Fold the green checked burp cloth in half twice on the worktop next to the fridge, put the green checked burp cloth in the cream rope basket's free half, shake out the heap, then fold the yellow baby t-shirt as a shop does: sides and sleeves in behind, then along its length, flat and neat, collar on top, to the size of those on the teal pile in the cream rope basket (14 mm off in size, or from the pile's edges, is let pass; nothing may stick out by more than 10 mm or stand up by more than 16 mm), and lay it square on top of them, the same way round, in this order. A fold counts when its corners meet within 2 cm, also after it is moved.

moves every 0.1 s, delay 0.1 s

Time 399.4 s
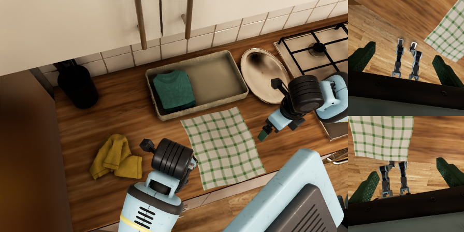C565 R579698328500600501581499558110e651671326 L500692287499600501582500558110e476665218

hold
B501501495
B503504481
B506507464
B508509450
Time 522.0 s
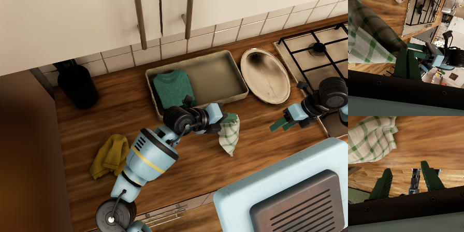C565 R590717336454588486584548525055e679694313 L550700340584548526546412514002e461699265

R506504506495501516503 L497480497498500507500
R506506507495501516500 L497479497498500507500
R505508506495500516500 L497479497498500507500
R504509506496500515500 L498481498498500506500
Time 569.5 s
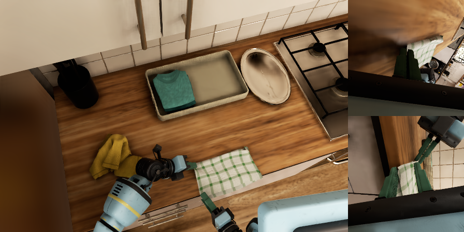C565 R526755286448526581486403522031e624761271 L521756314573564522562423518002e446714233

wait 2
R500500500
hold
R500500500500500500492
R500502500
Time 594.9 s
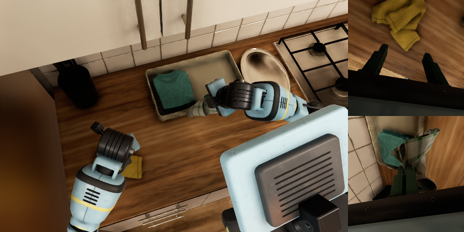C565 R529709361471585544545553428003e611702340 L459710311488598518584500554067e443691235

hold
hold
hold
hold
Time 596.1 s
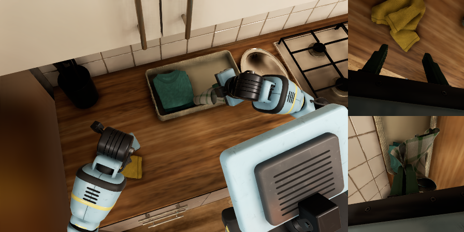C565 R538709374472582550540557428003e619705343 L459710311488598518584500554067e443691235

R512500523503503501500
R511500523503503501500
R510501522503503501500e511500502
R509501522503503502500e509500502
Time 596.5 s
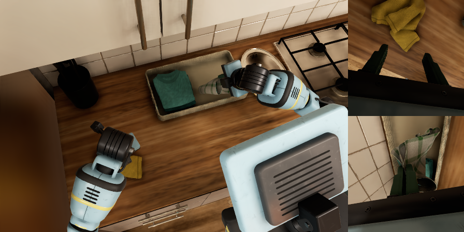C565 R543709384473579555535561429003e624706344 L459710311488598518584500554067e443691235

R507501523503503502500e504500502
R505502522503503501500e502500501
R504500522503504501500
R503498522503503502500
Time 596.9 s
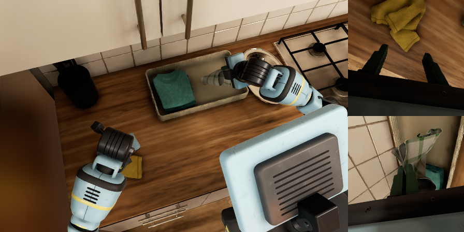C565 R546710394474576559531565430003e626706345 L459710311488598517584500554067e443691236

R501503521503502501500
R500502522505503501500
R500503522505503502500
R500504523505502502500
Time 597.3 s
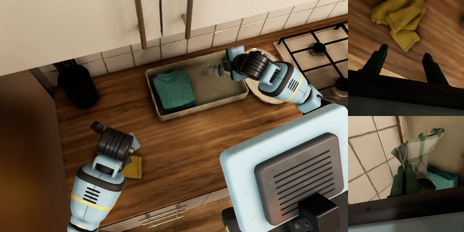C565 R547710403476572564526569432003e625706345 L459710311488598518584500554067e443691235

R499505524505502501500
R498506524504502501500
R497507524504502502500
R497507523505502502500
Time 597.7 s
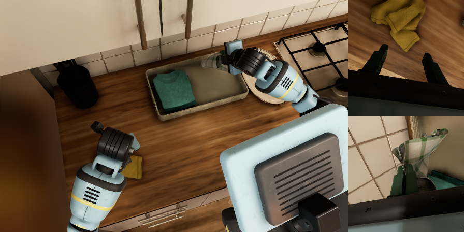C565 R547712414476568570522574436003e623707344 L459710311488598518584500554067e443691235

R497507522505502502500e491499499
R496506519504502501500
R497504514503501501500
R498503509502501501500
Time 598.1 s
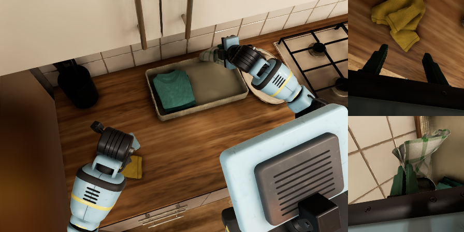C565 R545715423477563574519578440003e619707343 L459710311488598518584500554067e443691235

R499501504
hold
hold
R500500500
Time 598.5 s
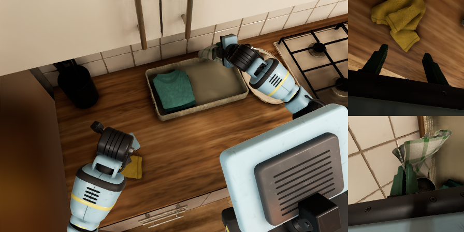C565 R544716426477561576518579441003e617708343 L459710311488598518584500554067e443691235

hold
hold
hold
hold
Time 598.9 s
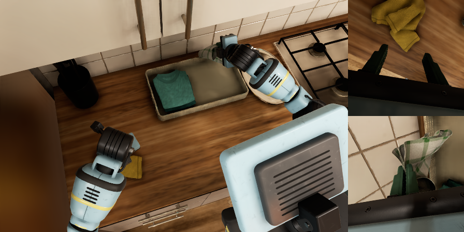C565 R544716426477561576518579441003e617708343 L459710311488598518584500554067e443691235

R499498501501500500500
R498496502502500501500
R497494503503500501500
R497493504503500501500
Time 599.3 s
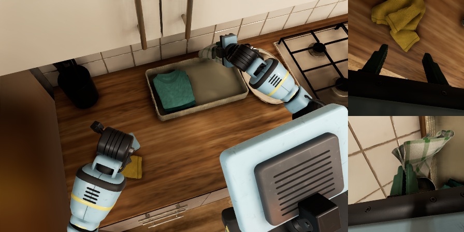C565 R544715426477560576517580442003e617707342 L459710311488598518584500554067e443691235

R497493503503500501500
R497494503
R497496502502500500500
R498497501502500500500
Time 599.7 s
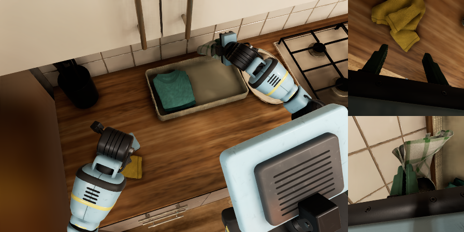C565 R543713428476557578516582445003e615706342 L459710311488598518584500554067e443691235

R499498501
hold
hold
hold
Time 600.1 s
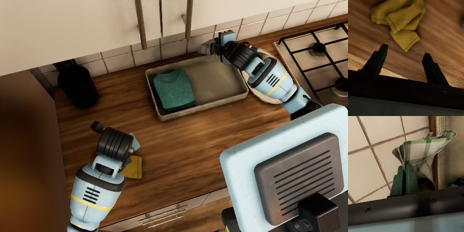C565 R542712428476556579516583446003e614706341 L459710311488598518584500554067e443691235

hold
B501500500
B510500500
B524500500
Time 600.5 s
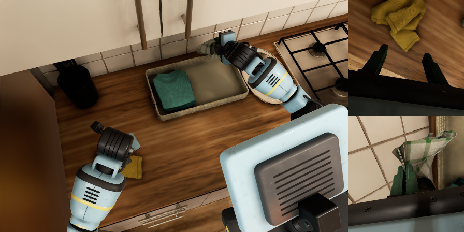C565 R542712428476556579516583446003e614706342 L459710311488598518584500554067e443691236

B536500500
B539500500
B531500500
B514500500
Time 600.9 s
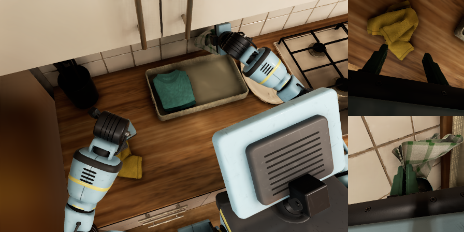C565 R538712442477556579516583446003e611706354 L455710324488598518584500554067e439691248

hold
hold
hold
R500503503
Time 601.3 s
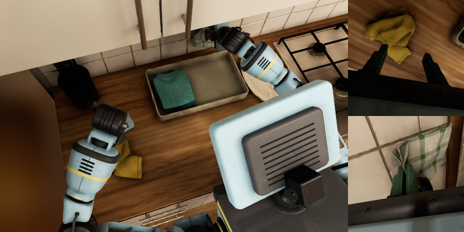C565 R537711444476556580516583447003e609706358 L454710327488598518584500554067e438691252

hold
hold
hold
R500500500
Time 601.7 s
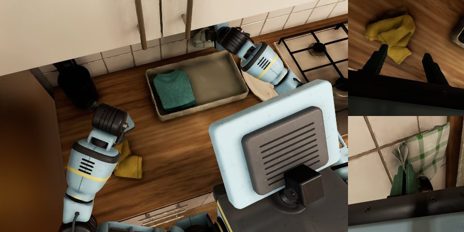C565 R537712444476556579516583446003e610706358 L454710327488598518584500554067e438691252

hold
hold
R499505500
R499510501
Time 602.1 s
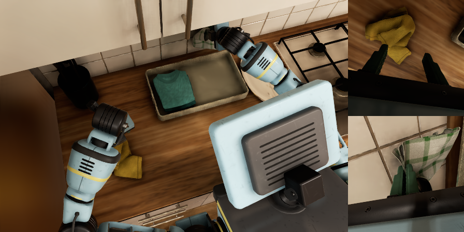C565 R537712444476556579516583446003e610706358 L454710327488598518584500554067e438691252

R498515501
R499517501
R499514500
R500511499
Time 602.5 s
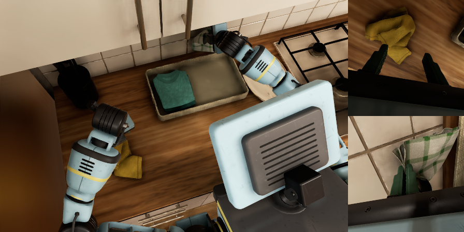C565 R537718445476556579516583446003e610709358 L454710327488598518584500554067e438691252

R501508495
R502507491
R504506486
R505505483
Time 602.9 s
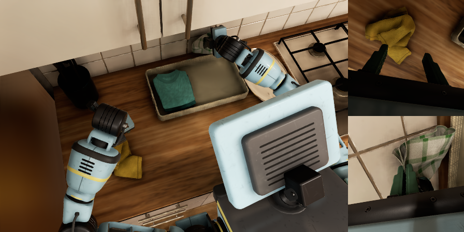C565 R537722443476556579516583446003e613713359 L454710327488598518584500554067e438691252

R506505481e517506505
R506505480
R506505481
R505505482
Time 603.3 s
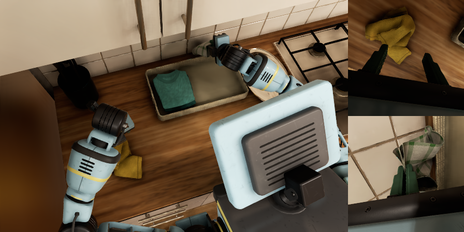C565 R540724434476556580516583447003e620717361 L454710327488598518584500554067e438691252

R505506484499500500500
R504506485
R504506484499500500500
R504506485498500499500
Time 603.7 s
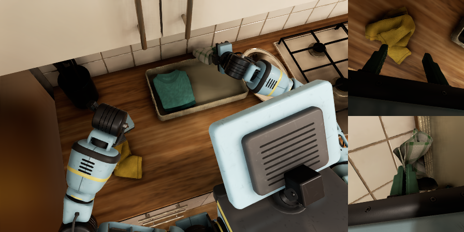C565 R542726427476556579516583446003e625720362 L454710327488598518584500554067e438691252

R504506487e507501501
R504505488499500500500
R503504491499500500500
R501503494
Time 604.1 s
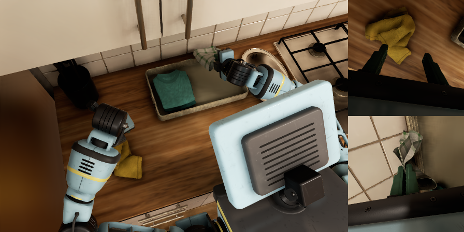C565 R544729421477558578517581444003e628722362 L454710327488598518584500554067e438691252

R500501497
R500500499
hold
hold
